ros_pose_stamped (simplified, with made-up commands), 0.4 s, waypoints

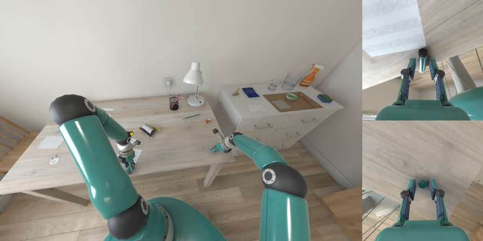R 589 117 30, 10 38 -92, 96 -28 -1, 33. L 171 471 29, -24 -5 -97, 20 -98 0, 33. Camera 125 48 751, 54 41 -73, 60 -80 0
right_pose: {position: {x: 0.5892, y: 0.1169, z: 0.0301}, orientation: {x: -0.783, y: -0.589, z: -0.157, w: 0.122}}
right_gripper: {position: 0.0331}
left_pose: {position: {x: 0.1706, y: 0.4708, z: 0.0292}, orientation: {x: 0.987, y: 0.098, z: -0.123, w: 0.012}}
left_gripper: {position: 0.0330}

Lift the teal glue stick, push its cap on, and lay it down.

right_pose: {position: {x: 0.5901, y: 0.1194, z: 0.0216}, orientation: {x: -0.782, y: -0.590, z: -0.161, w: 0.123}}
left_pose: {position: {x: 0.1689, y: 0.4710, z: 0.0201}, orientation: {x: 0.987, y: 0.099, z: -0.123, w: 0.011}}
